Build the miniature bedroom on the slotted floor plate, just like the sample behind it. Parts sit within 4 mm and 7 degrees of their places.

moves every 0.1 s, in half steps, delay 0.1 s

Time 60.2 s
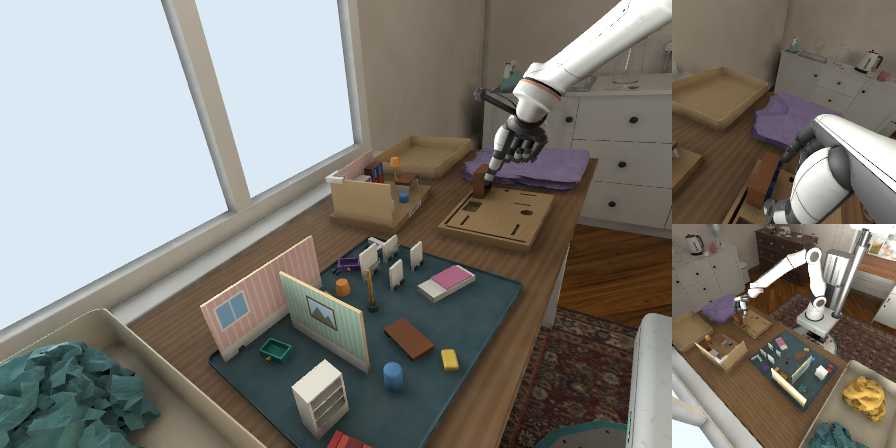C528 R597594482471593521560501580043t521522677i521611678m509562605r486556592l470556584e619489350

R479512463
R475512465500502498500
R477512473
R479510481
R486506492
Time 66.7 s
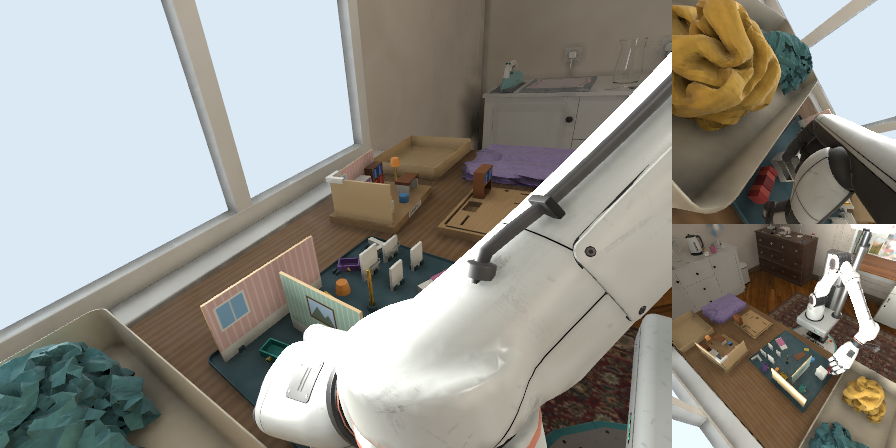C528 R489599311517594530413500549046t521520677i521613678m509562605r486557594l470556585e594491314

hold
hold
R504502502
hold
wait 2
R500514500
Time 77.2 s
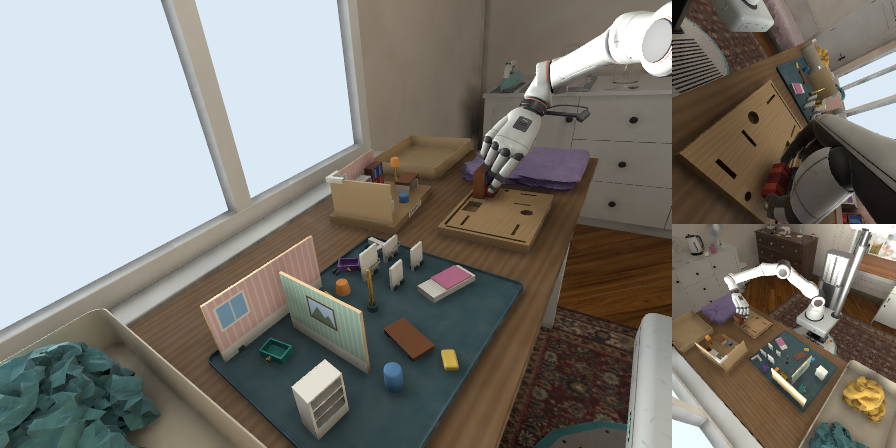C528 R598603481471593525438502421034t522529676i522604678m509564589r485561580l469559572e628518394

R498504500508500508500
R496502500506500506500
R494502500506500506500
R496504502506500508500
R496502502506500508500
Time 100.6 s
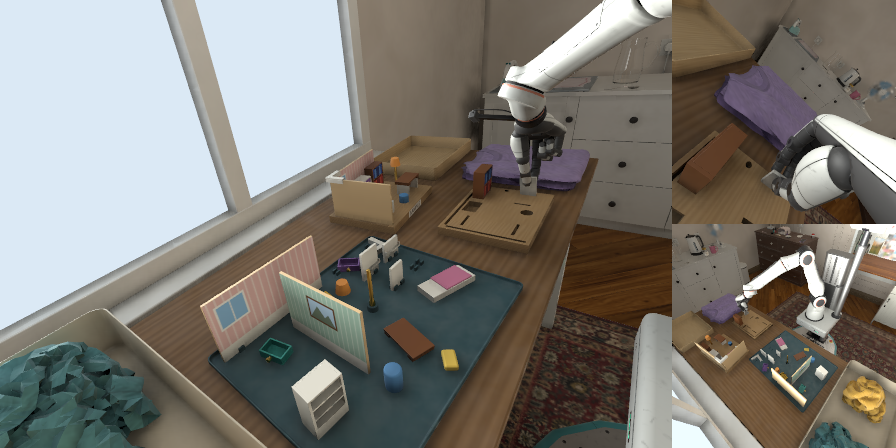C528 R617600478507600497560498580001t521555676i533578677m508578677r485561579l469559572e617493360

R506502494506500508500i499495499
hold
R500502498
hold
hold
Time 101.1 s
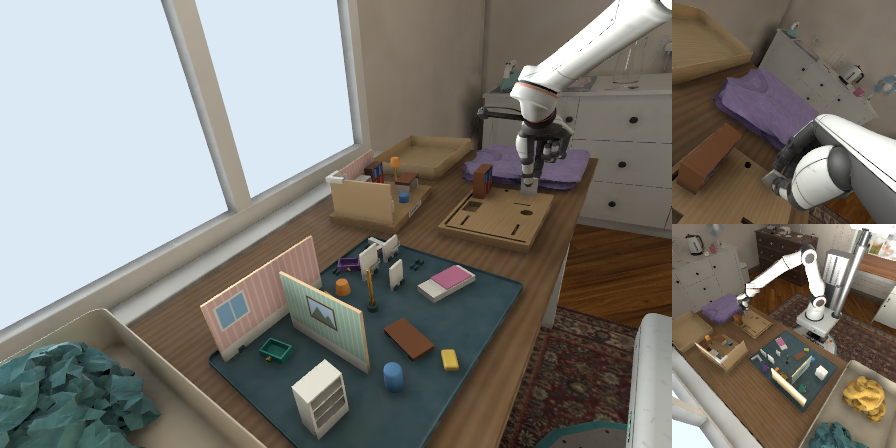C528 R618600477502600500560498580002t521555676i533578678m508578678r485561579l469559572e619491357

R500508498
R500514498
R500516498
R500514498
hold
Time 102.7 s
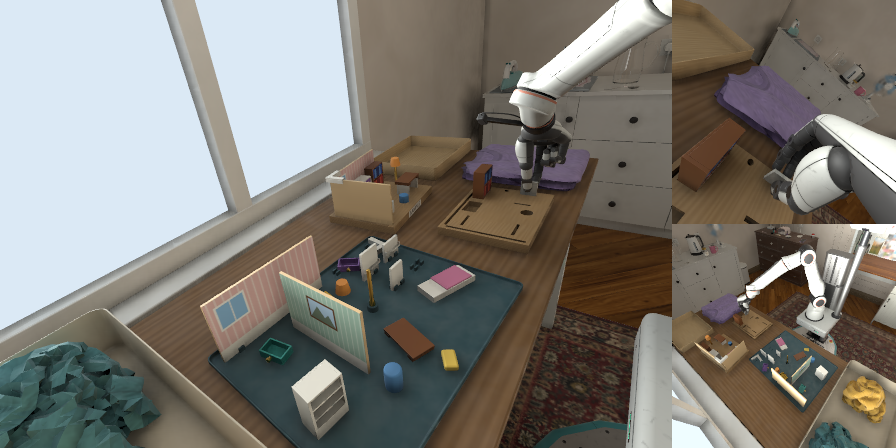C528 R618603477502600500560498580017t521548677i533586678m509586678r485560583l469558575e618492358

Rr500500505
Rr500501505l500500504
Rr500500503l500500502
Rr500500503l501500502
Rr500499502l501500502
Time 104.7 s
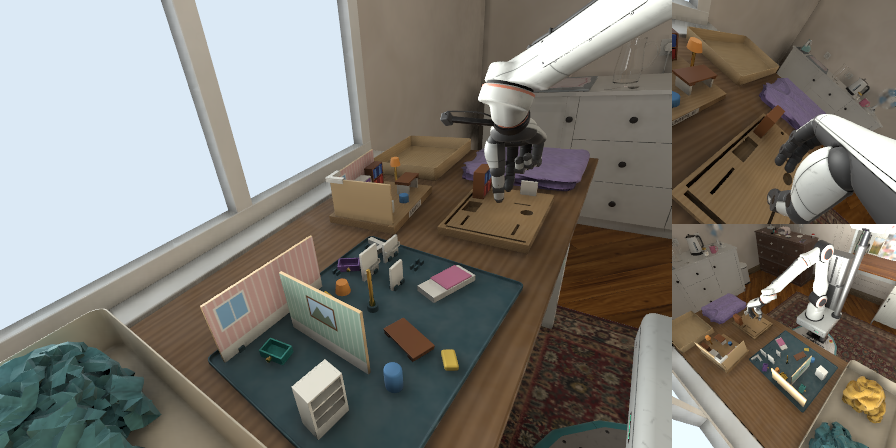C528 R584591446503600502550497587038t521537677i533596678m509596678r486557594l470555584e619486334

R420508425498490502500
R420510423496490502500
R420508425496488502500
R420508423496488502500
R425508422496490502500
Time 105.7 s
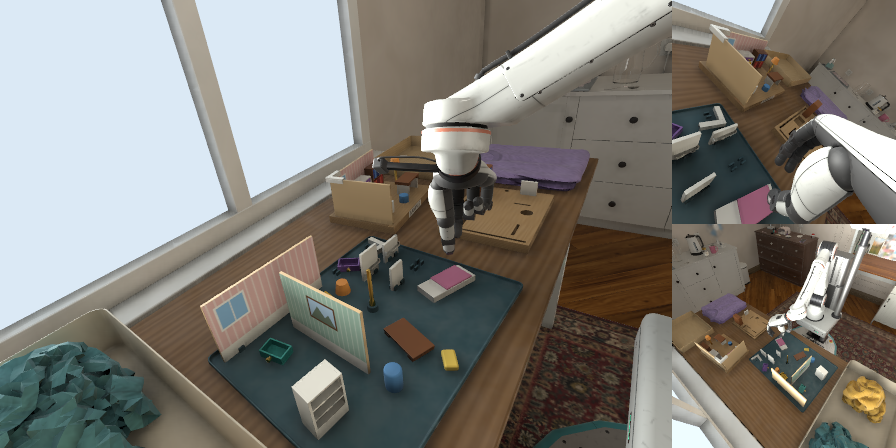C528 R543594402502600502533497594038t521537677i533596678m509596678r486557594l470555584e619485328

R437508412496490504500
R437510410496490502500
R441508408496490502500
R443508406496490502500
R445508406496490502500
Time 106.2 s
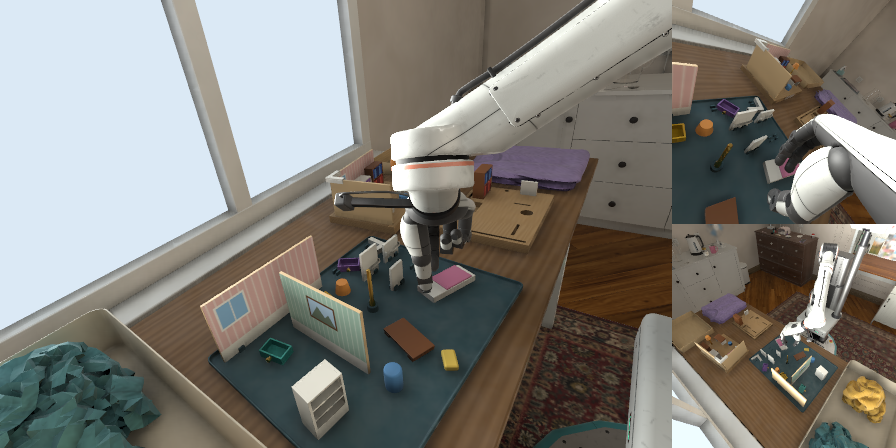C528 R526595377501600502524498597038t521537677i533596678m509596678r486557594l470555584e613486328

R443508404498490502500
R447508406498492502500
R451508408496492502500
R455508414496492500500
R460508427496494500500
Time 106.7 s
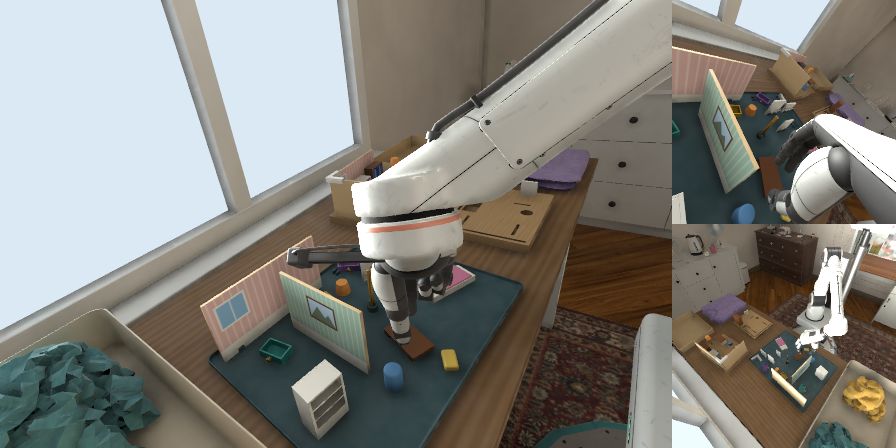C528 R512597351500600502516498599038t521537677i533596678m509596678r486557594l470555584e604487324

R470508443496496502500
R481504463
hold
hold
hold
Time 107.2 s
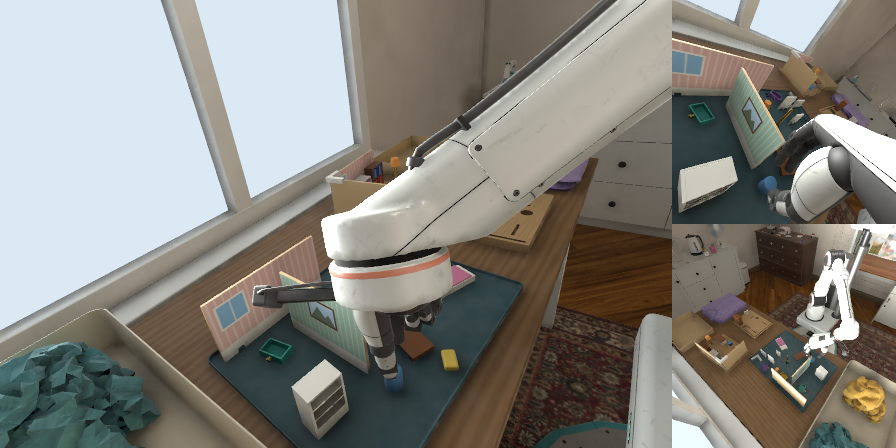C528 R506597340500600500514500599038t521537677i533596678m509596678r486557594l470555584e598489321

hold
hold
R502502502
R502502504
hold
hold
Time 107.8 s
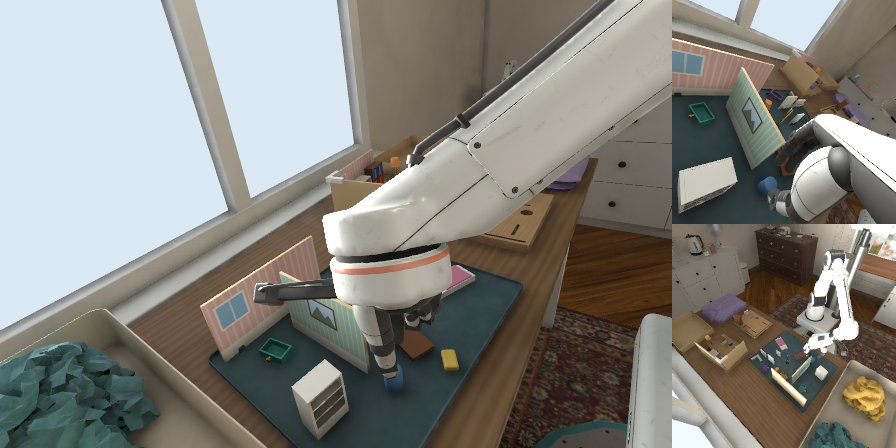C528 R506597341500600500514500599038t521537677i533596678m509596678r486557594l470555584e598489321

hold
R502516500
R500530498
R500540498502500502500
R502538500
R504530502
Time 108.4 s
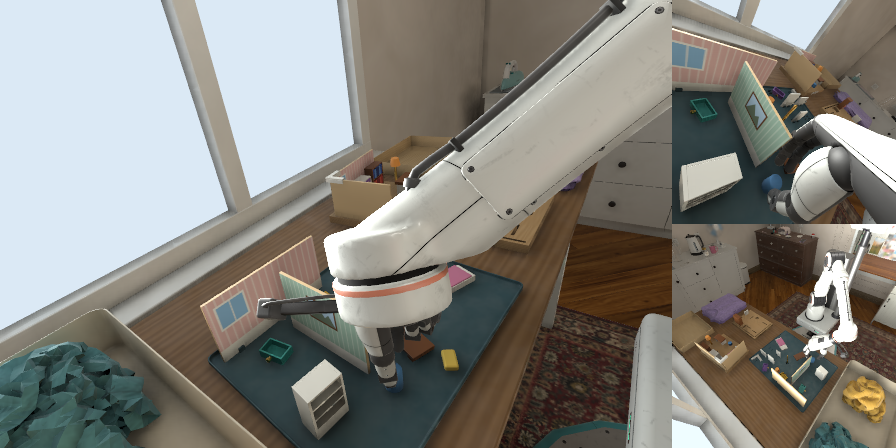C528 R506603340500600500514500599038t521537677i533596678m509596678r486557594l470555584e595490321

R502522502
R502512500
hold
hold
hold
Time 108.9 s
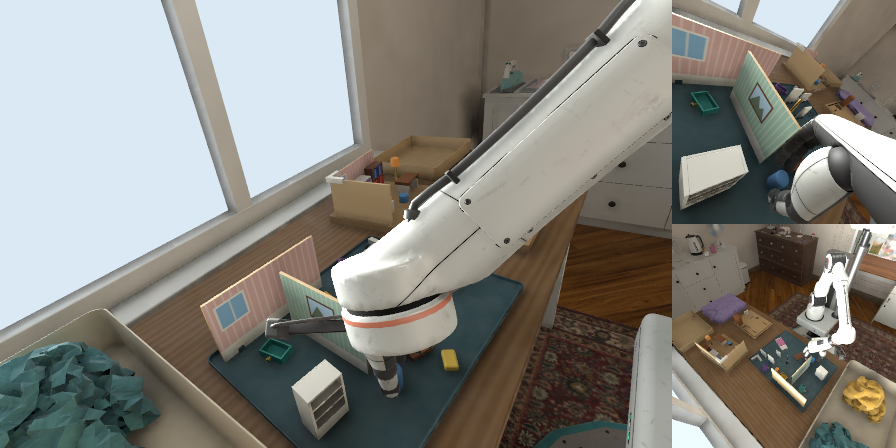C528 R506608340499600501514499599038t521537677i533596678m509596678r486557594l470555584e593491320

Rt501503500i500497500m500498500
Rt501505500i500495500m500495500
Rt500505500i500495500
Rt500504500i500495500m500495500
Rt500504500i500495500m500495500
Rt500504500i500495500m500495500
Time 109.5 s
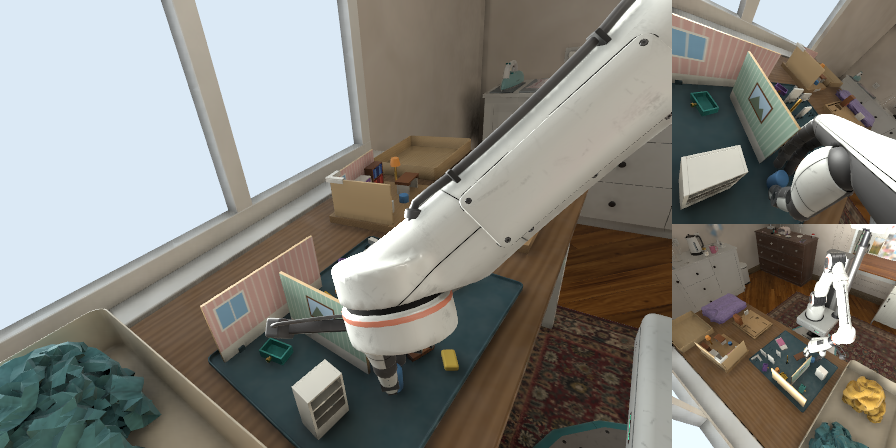C528 R506608340499600501514499599026t521543677i533590678m509590678r486557594l470555584e594491320

Rt500504500i500495500m500495500
Rt500499500i500495500m501500500
Ri500494500
Rt500507498i500498499m500497498r500500499
Rt501512497i500498498m499494498r500500496l500501497
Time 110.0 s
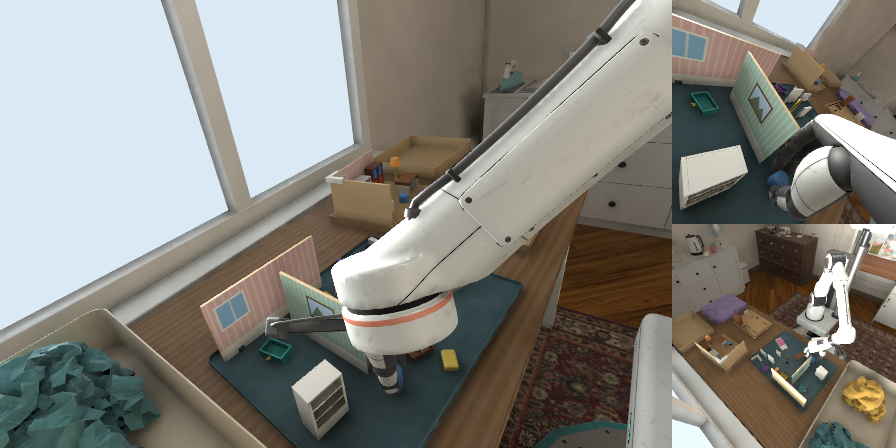C528 R506607340499600501514499599021t521543677i534583679m509588678r486557594l470555584e594491320

Ri500500499m499495499l501500496
Ri499498499m500494498r500500496l501501496
Ri499497499r500500496l501501496
Rr500501496
Rt500509498r500501496l500501497
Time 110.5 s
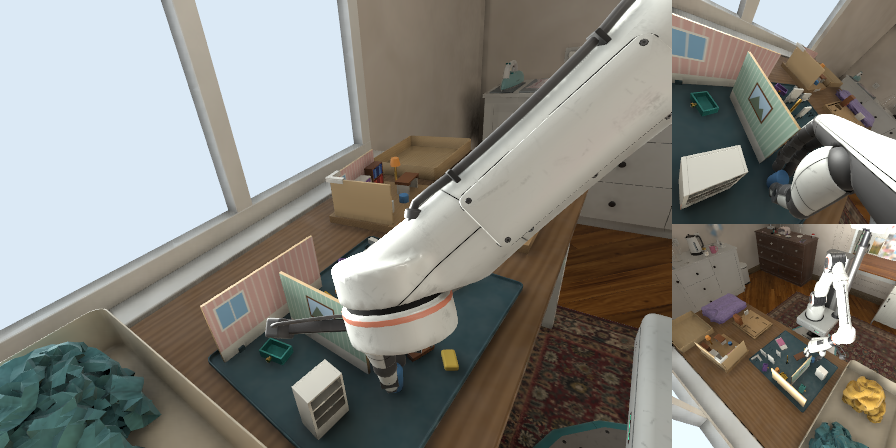C528 R506608340499600501514499599019t522546676i534584678m509588678r486557587l470557578e594491320

Rr500501496l500501497
R502500502
R506484508r500501496l500501497
R509468520
R521460545
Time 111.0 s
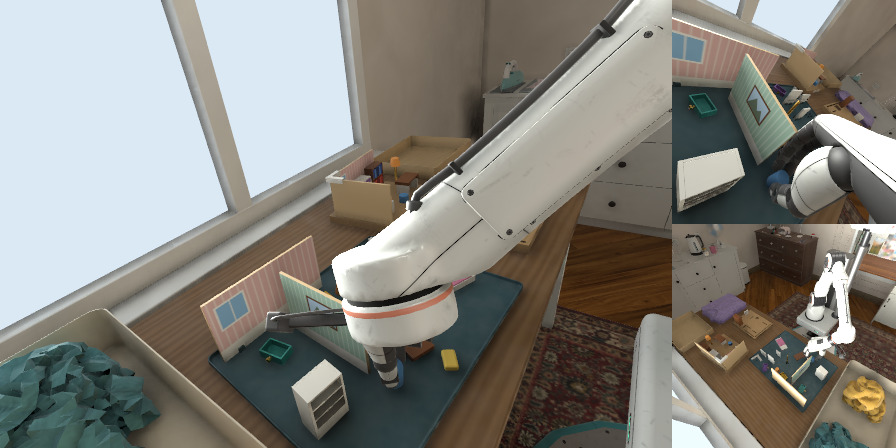C528 R506605341499600501514499599019t522546677i534584678m509588678r486558581l469558574e595490321

R532462569r499502499l500501499
R539464583
R543466589t500511497i499496499m500493497r499502499
R547474592t500512497m500492497
R551484596t500513497
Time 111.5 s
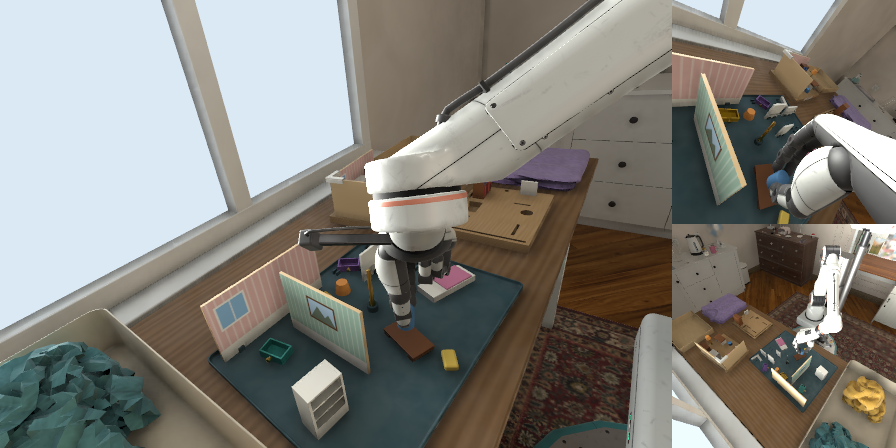C528 R515595362499600500514500599018t522546677i534583678m509588678r485560580l469560573e608487325

R553492596i499496499
R553498592
R557500594m499491497
R561502592
R563500588
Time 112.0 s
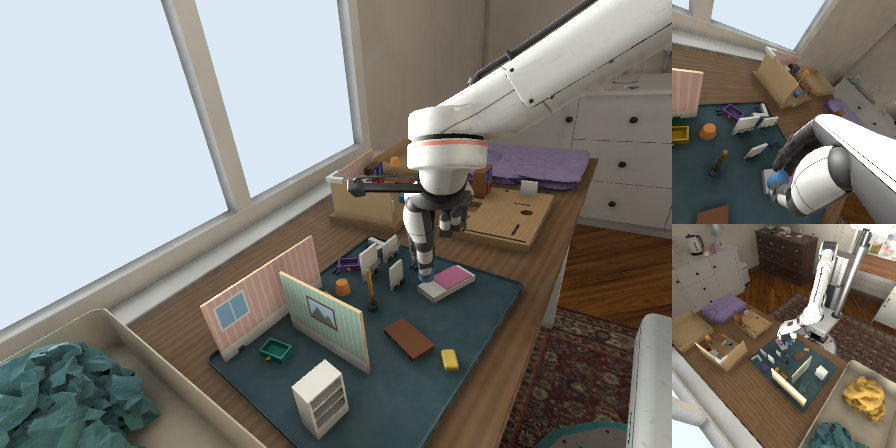C528 R530593388499600499513501599018t522547677i533584678m509588678r485561580l469560572e619485327

R565502582
R569502580502500498500
R573502578
R576502576
R580504573
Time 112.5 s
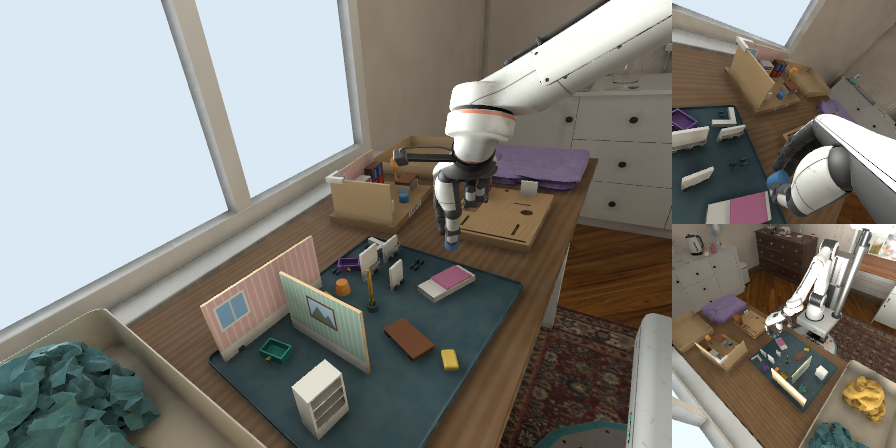C528 R548593410500600499513501599018t522547677i533584678m509588679r485561580l469560572e625485325

R582502571
R584502569
R586502565
R586502561
R586504559
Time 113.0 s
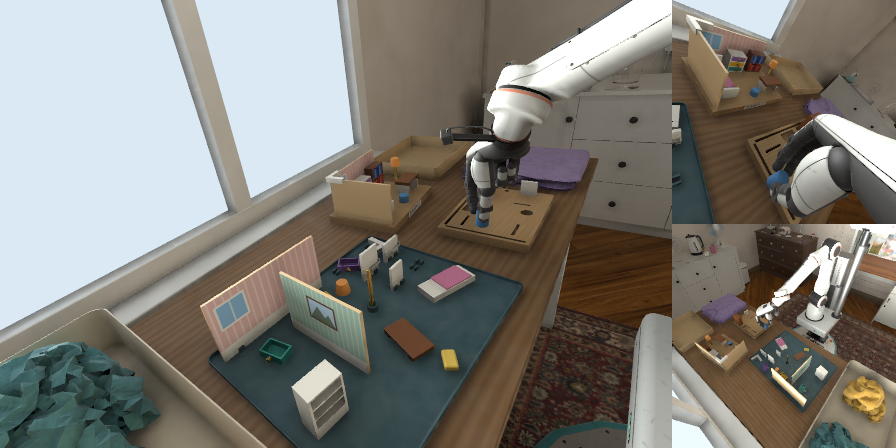C528 R571593429500600499513501599018t522547677i533584678m509588679r485561580l469560572e627485322

R590508559
R588514555
R588520555
R582526551
R575528546
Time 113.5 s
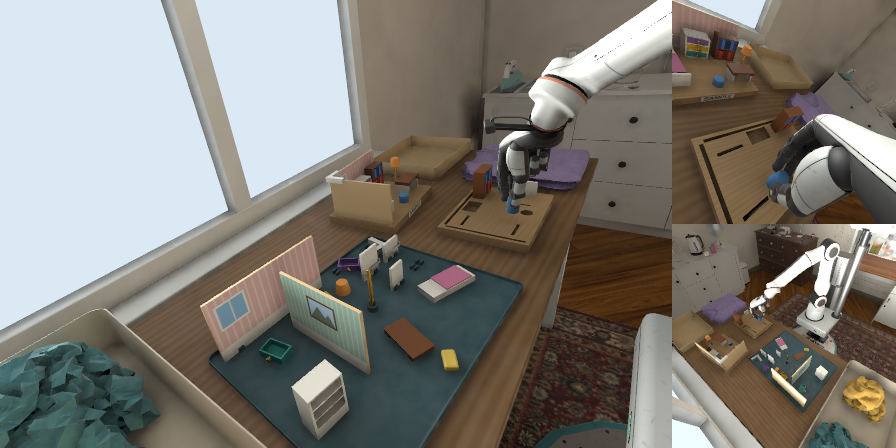C528 R595596445500600499513501599018t522547677i533584678m509588679r485561580l469560572e625485325

R557524534
R543518525
R522510515
Rt499512496m500491496
hold
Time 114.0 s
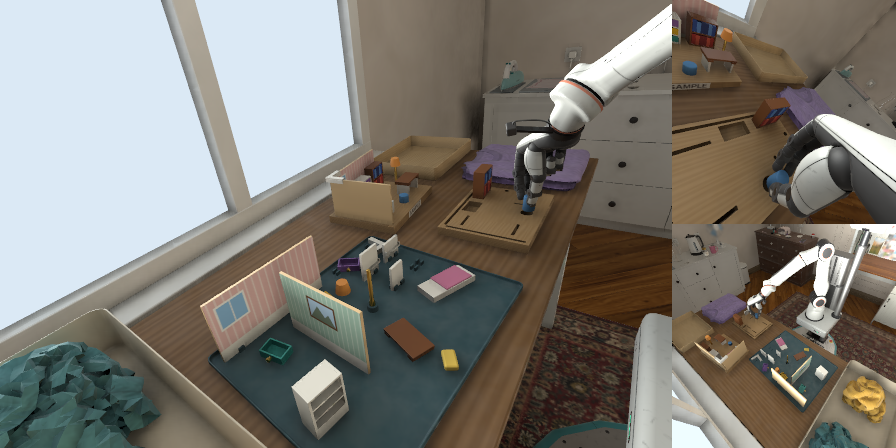C528 R606601452500600500513500599018t522547677i533584678m509588679r485561580l469560572e623485332

hold
hold
hold
R498502498
hold
R498502498
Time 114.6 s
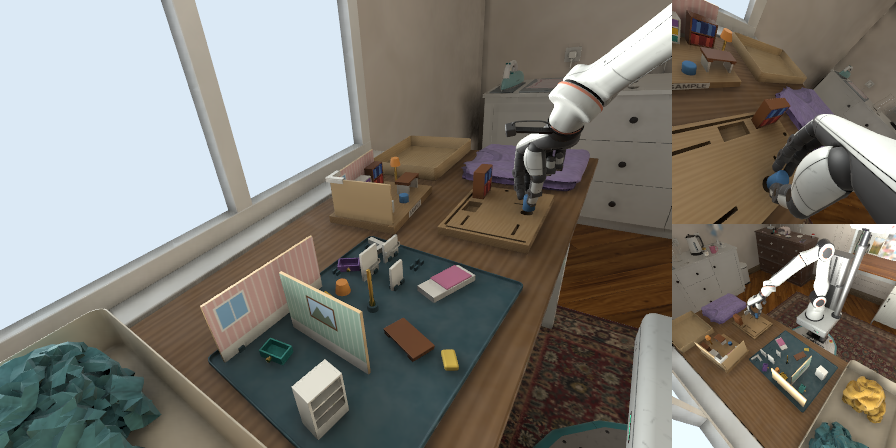C528 R606600452500600500513500599018t521546676i533583678m509588678r485561580l469560572e623485332

hold
hold
R498506498500500504500
R496510498498500506500
R498510500
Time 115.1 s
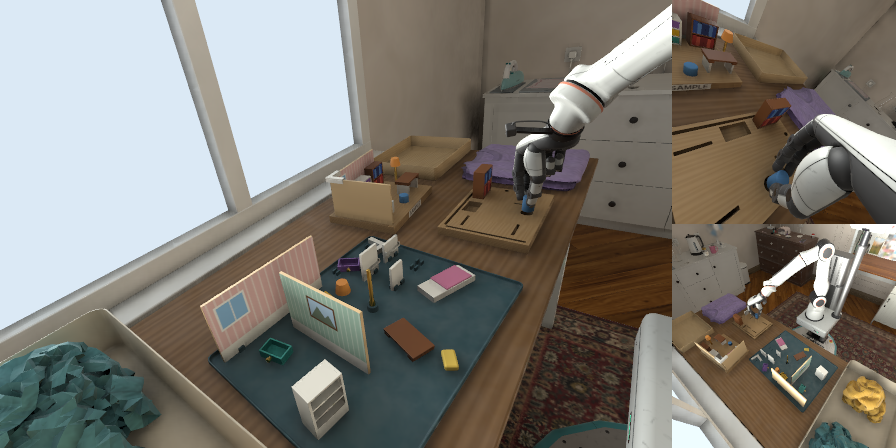C528 R606601452499600500513500599018t521546676i533583678m509588678r485561580l469560572e623485331

R502508502
R502508502
R502510502
R502510500
R500510498
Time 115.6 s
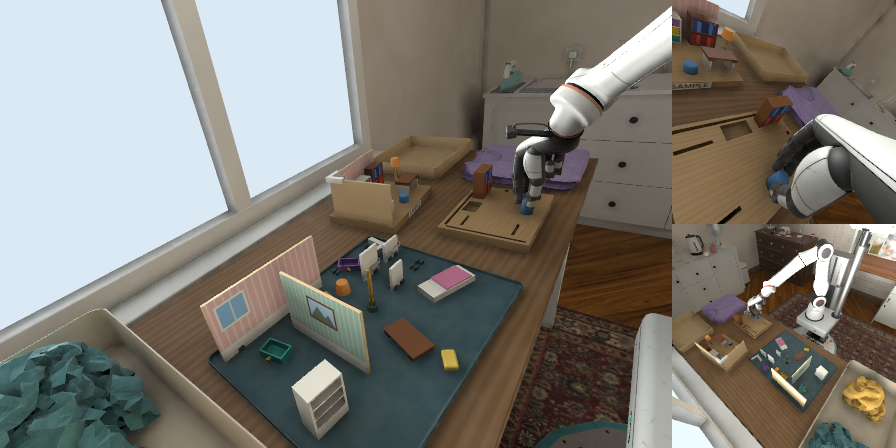C528 R606603452498600499513501599018t521546676i533583678m509588678r485561580l469560572e623485333

hold
hold
hold
R500508498
R500516498
R500518500
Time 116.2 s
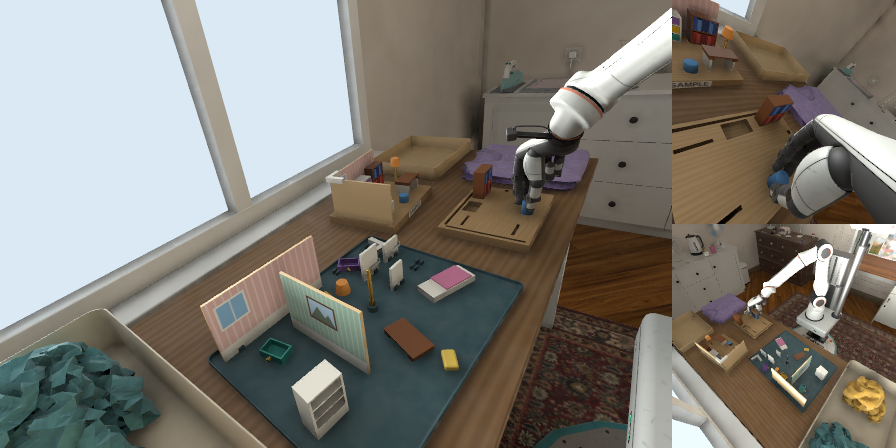C528 R606604452498600499513501599018t521546676i533583678m509588678r485561580l469560572e623485334

R500514500
R498508498
R498504498
hold
hold
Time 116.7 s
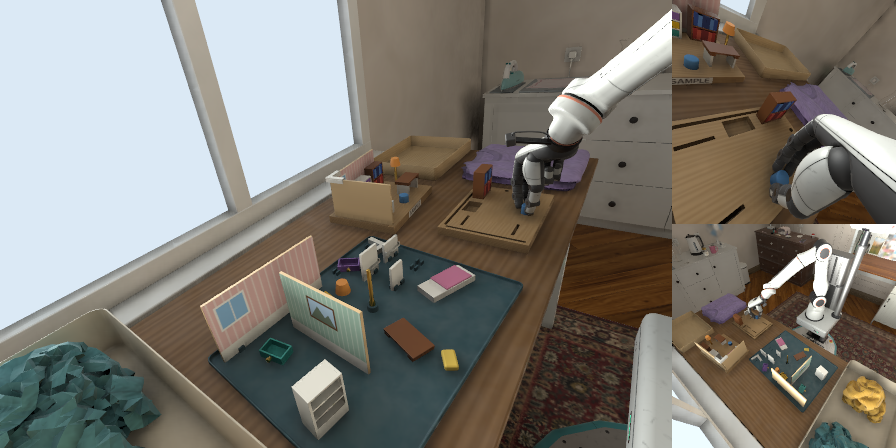C528 R605607452498600499513501599018t521546676i533583678m509588678r485561580l469560572e623486335

Rt500506498i500498499m500495498
Rt500501500i500500501m500499500
Rt500499500i500501500m500501500
Rt500499500i500502500m500502500
Rt500498500i500503500m500502500
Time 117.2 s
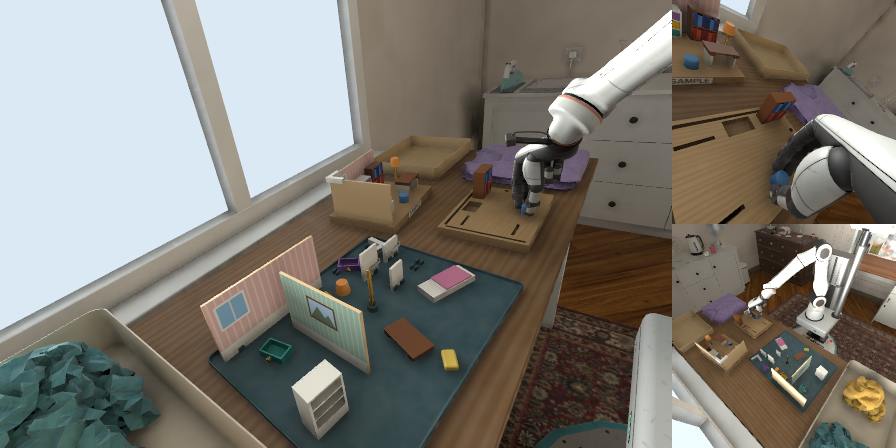C528 R605607452498600499513501599021t521544677i534584678m509589678r485561580l469560572e623486335

Rt500498500i500503500m500503500
Rt500497500i500503500m500504500
Ri500505500m500502500r500499502l501497503
Rt500499500r500497509l500498504
Rm500499500r500499507l501497508
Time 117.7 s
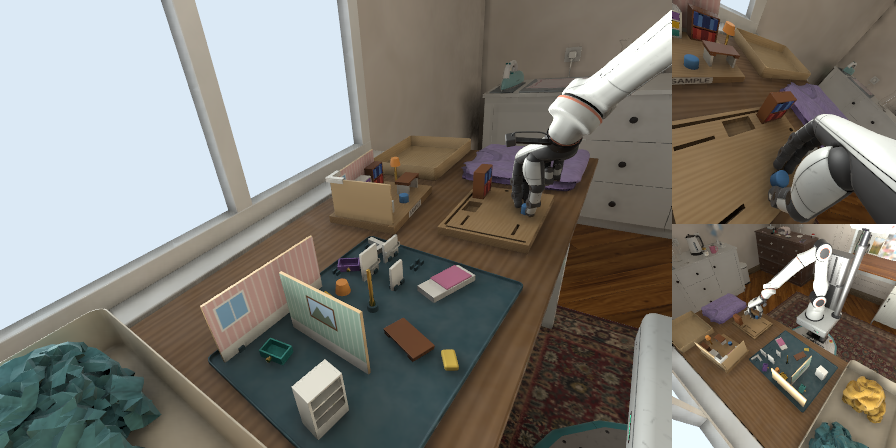C528 R605607452498600499513501599030t521541677i534590678m509593678r486560581l469558574e623486335

Rr500499503l501499505
Rr500500503
R500492500l501500502
R498472498r500500503l501500502
R482464489500498500500r500500503l500500502
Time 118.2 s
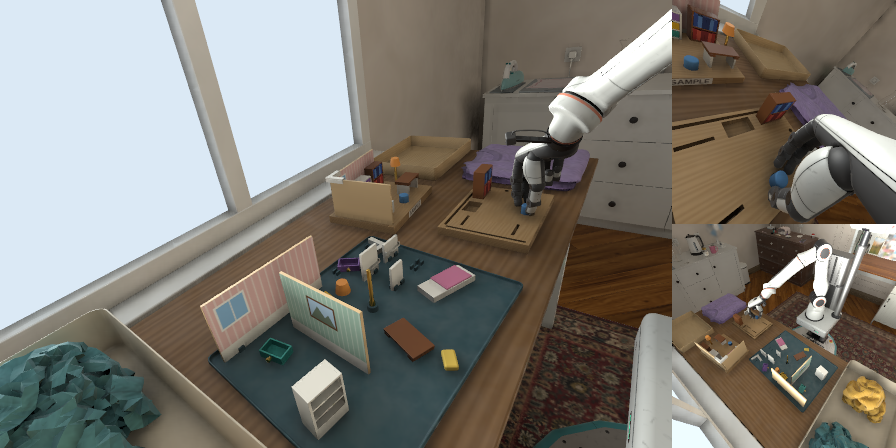C528 R606605452498600499513501599030t521541677i534592678m509592678r486558589l469556581e623486335

R453468472500490500500r500500503l500500503
R427480458500482500500
R414490449500478500500r500499502
R412496449500474500500
R410498449500472500500
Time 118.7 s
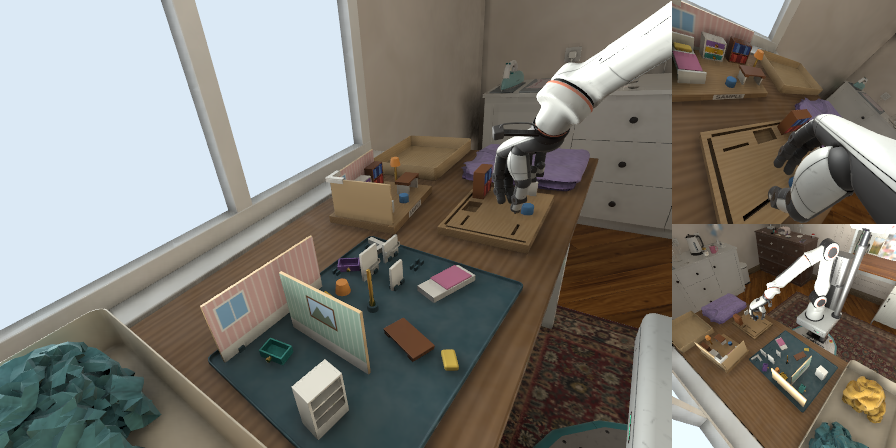C528 R589598443499600500500500600030t521541677i534592678m509592678r486557593l469556585e625485325

R406498447498470500500
R408498447498468502500
R408498447498466502500
R410498447498466502500
R406498447498466502500
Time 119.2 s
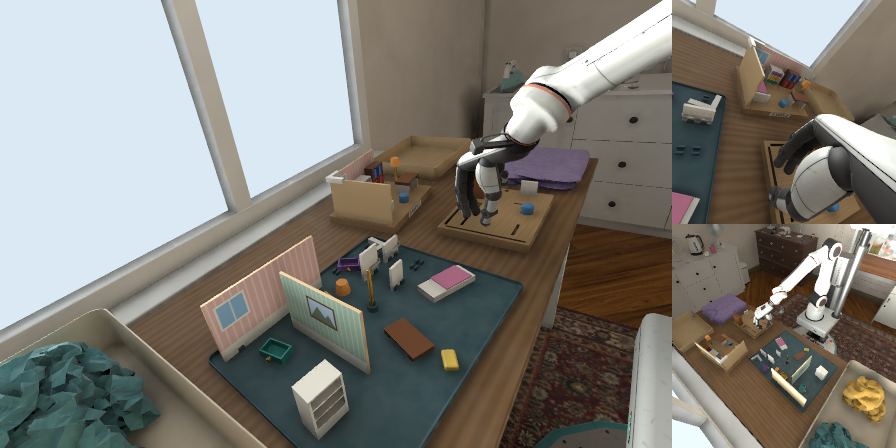C528 R565596428501600500471500596030t521541677i534592678m509592678r486557594l469556585e627485321

R408498447498466502500
R408498447498468504500
R408498447498468504500
R406498447500468502500
R408498447500470502500
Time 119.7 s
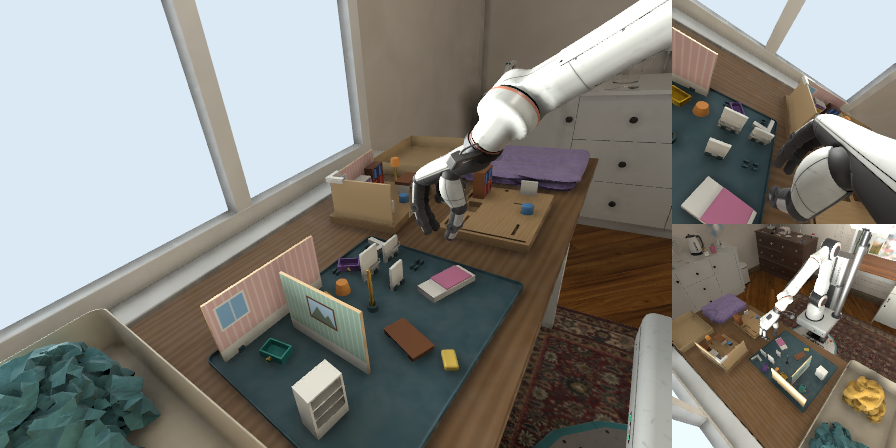C528 R540595414501600500443500582030t521541677i534592678m509592678r486557594l469556585e627485323

R412498447498474504500
R418498451498478504500
R431498460498484502500
R449500470498488502500
R467500481498492504500
